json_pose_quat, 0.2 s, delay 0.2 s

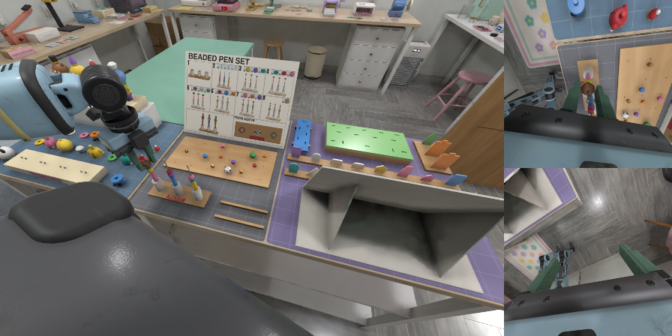R 389 -467 352, 0 0 -100, 0 -100 0, 110. L 364 477 121, -1 0 -100, 100 -7 -1, 27. Base. Head 30 48. Camera 184 39 514, 58 33 -74, 50 -87 0
{"right": {"position": [0.389, -0.467, 0.352], "rotation": [0.000, -1.000, 0.000, 0.000], "gripper": 0.110}, "left": {"position": [0.364, 0.477, 0.121], "rotation": [0.003, -0.732, -0.682, 0.003], "gripper": 0.027}, "base": [0.000, 0.000, 0.000], "head": [0.521, 0.839]}

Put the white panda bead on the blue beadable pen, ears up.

{"right": {"position": [0.390, -0.467, 0.352]}, "left": {"position": [0.364, 0.473, 0.121], "rotation": [0.004, -0.732, -0.682, 0.004], "gripper": 0.034}, "head": [0.519, 0.839]}
